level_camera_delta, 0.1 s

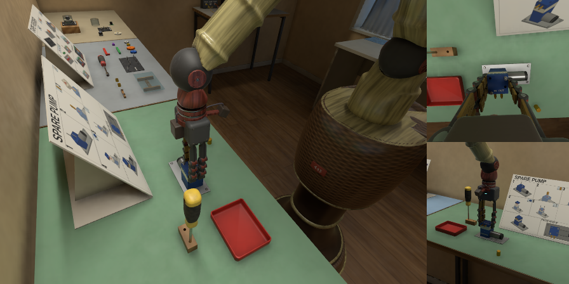R -29 462 421, 1 100 1, -48 0 88, 47. Camera 533, 4 66 75, 100 -6 0

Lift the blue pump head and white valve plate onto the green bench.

R500495500500500500491
